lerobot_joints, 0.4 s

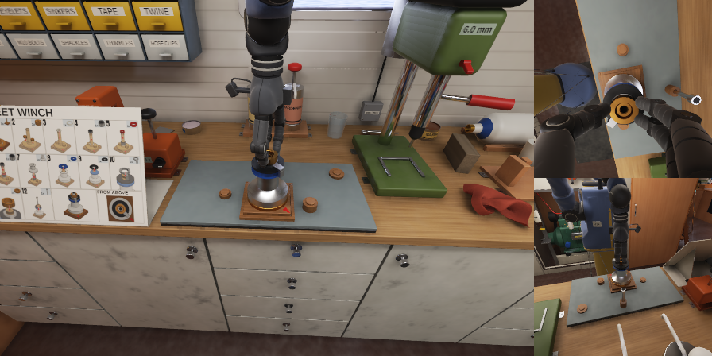R joints 152 3 -134 114 -31 43 -153, 616 80 188, 0 0 -100, 99 -14 0, 38, tips 0 -31 176, 15 29 178, -15 30 178. Torso joints 550. Camera 139 11 499, 77 11 -63, 14 -99 0
{"j1.pos": 151.6, "j2.pos": 3.3, "j3.pos": -134.0, "j4.pos": 113.7, "j5.pos": -31.3, "j6.pos": 42.9, "j7.pos": -153.0, "grip.pos": 25, "thumb_x.pos": 0.0, "thumb_y.pos": -31.1, "thumb_z.pos": 176.3, "index_x.pos": 15.2, "index_y.pos": 29.1, "index_z.pos": 178.1, "middle_x.pos": -15.2, "middle_y.pos": 30.0, "middle_z.pos": 178.1, "t1.pos": 549.7}

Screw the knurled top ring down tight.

{"j1.pos": 149.0, "j2.pos": 5.5, "j3.pos": -130.2, "j4.pos": 113.5, "j5.pos": -37.3, "j6.pos": 42.0, "j7.pos": -142.0, "grip.pos": 15, "thumb_x.pos": 0.0, "thumb_y.pos": -13.9, "thumb_z.pos": 171.3, "index_x.pos": 15.2, "index_y.pos": 15.0, "index_z.pos": 174.1, "middle_x.pos": -15.2, "middle_y.pos": 14.9, "middle_z.pos": 174.1, "t1.pos": 549.2}
